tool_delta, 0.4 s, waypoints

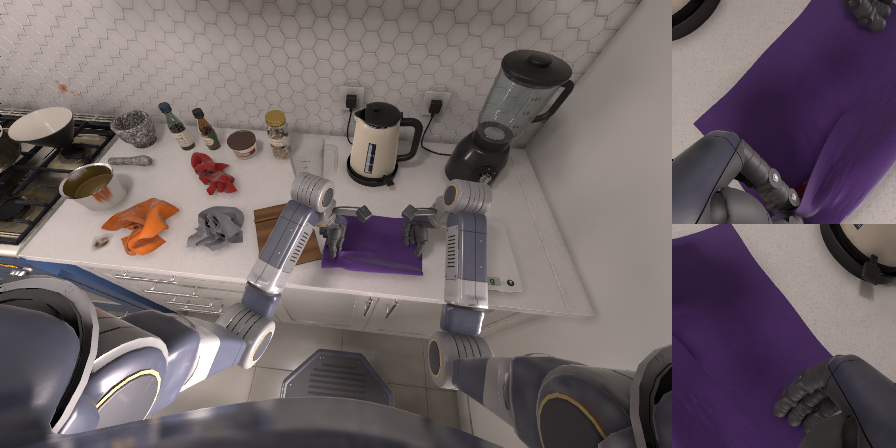R 211 622 326, -1 92 -40, -23 39 89, 36, tips 15 22 125, 21 72 125, 3 73 125, -13 73 122, -28 75 109. L -4 620 310, -6 87 -48, -35 -47 -81, 0, tips 15 -37 124, 23 -47 125, 8 -47 125, -10 -43 56, -22 -42 51. Base. Head 6 57. Camera 1095, 0 84 54, 100 0 0

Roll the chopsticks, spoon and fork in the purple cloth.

R499507489492498498504t500498500i500502500m501502500r500502500l500502500 L500500500t502484494i498505497m498507496r500500500l500500500 B500500500
